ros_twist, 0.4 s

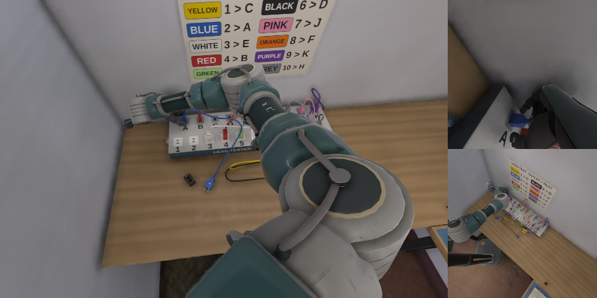R 599 -320 71, -32 -43 -84, 79 -62 2, 23, tips 15 20 124, 15 73 125, 6 43 72, -10 40 67, -22 40 58. Base. Head -45 57. Camera 104 -53 694, 38 -38 -84, -71 -71 0

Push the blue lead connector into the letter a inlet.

twist: {linear: {x: 0.001, y: -0.003, z: 0.000}, angular: {x: 0.00, y: 0.00, z: 0.00}}
gripper: {position: 0.022}
thumb: {thumb_x: 0.000, thumb_y: 0.000, thumb_z: 0.000}
index: {index_x: 0.000, index_y: 0.000, index_z: 0.000}
middle: {middle_x: 0.000, middle_y: 0.000, middle_z: 0.000}
ring: {ring_x: 0.000, ring_y: 0.001, ring_z: -0.003}
little: {little_x: 0.002, little_y: -0.001, little_z: 0.004}
cmd_vel: {linear: {x: 0.000, y: 0.000}, angular: {z: 0.000}}
head: {pan: 0.00, tilt: 0.00}
